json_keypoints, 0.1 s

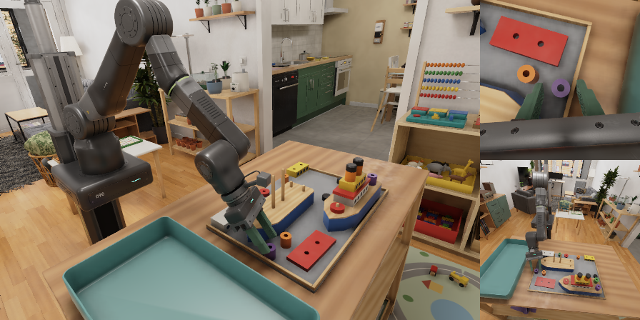R 734 93 836, 50 18 -85, 34 -94 0, 46. Base. Camera 1042 -306 1271, -63 66 -41, 74 67 -6
{"arm": {"points": [674.4, 72.0, 937.5, 722.8, 124.6, 835.5, 745.5, 62.3, 835.7]}, "base": [0.0, 0.0, 0.000]}

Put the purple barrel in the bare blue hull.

{"arm": {"points": [680.3, 73.2, 923.4, 728.8, 125.8, 821.5, 751.3, 63.5, 821.6]}, "base": [-0.1, 0.1, 0.000]}
